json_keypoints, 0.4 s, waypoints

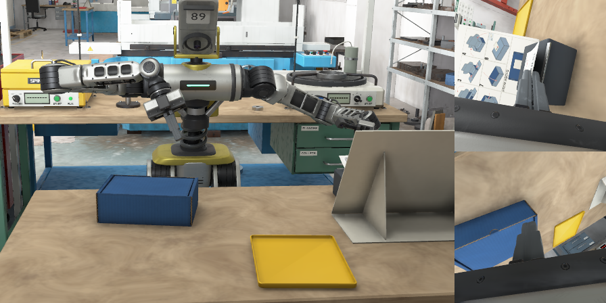R 421 -84 1023, 45 34 -83, 2 92 39, 0. L 419 446 955, 84 -45 -30, -34 1 -94, 0. Base. Camera 2107 -176 1433, -96 13 -26, 13 99 2
{"right": {"points": [366.9, -124.5, 1122.4, 421.1, -93.4, 1019.5, 421.5, -74.9, 1027.2]}, "left": {"points": [318.2, 499.7, 991.6, 415.5, 445.6, 945.5, 422.3, 445.5, 964.5]}, "base": [0.0, 0.0, 0.000]}

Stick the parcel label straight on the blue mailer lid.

{"right": {"points": [366.9, -124.4, 1122.5, 421.1, -93.3, 1019.6, 421.5, -74.8, 1027.3]}, "left": {"points": [335.7, 491.3, 1055.5, 433.8, 438.0, 1010.6, 440.1, 437.2, 1029.8]}, "base": [0.1, -0.1, 0.000]}
